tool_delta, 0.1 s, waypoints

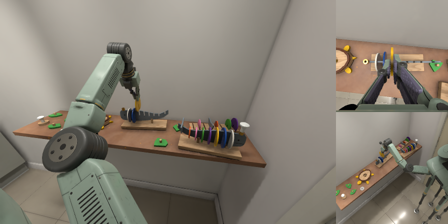R -179 216 602, 3 89 46, 100 0 -6, 5. Base. Head 30 28. Camera 426, 0 46 89, 100 0 0

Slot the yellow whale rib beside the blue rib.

R489500522500500499495 B500499500 E497500
